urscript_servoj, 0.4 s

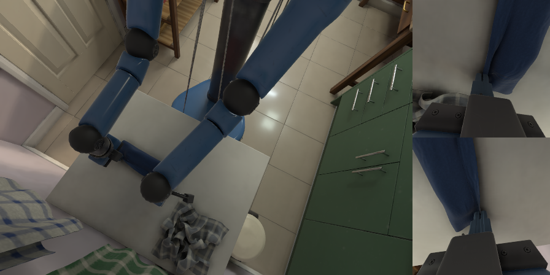R joints -5 28 65 0 -93 -82, 602 -170 799, 0 0 -100, 100 -6 0, 2. L joints -16 38 48 0 -87 -77, 625 54 802, 0 0 -100, -100 5 0, 2. Torso joints 678. Base. Camera 605 140 1521, -30 -6 -95, -45 89 8
servoj([-0.0878, 0.4933, 1.1389, 0.0013, -1.6316, -1.4254]) # right
rq_move(249) # right
servoj([-0.2869, 0.6686, 0.8458, 0.0025, -1.5173, -1.3352]) # left
rq_move(250) # left
set_torso([0.678])
set_base([0.000, 0.000, 0.0000])

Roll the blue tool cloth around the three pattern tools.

servoj([-0.0876, 0.4942, 1.1365, 0.0015, -1.6306, -1.4256]) # right
rq_move(232) # right
servoj([-0.2869, 0.6709, 0.8378, 0.0024, -1.5121, -1.3353]) # left
rq_move(230) # left
set_base([0.000, 0.000, 0.0002])
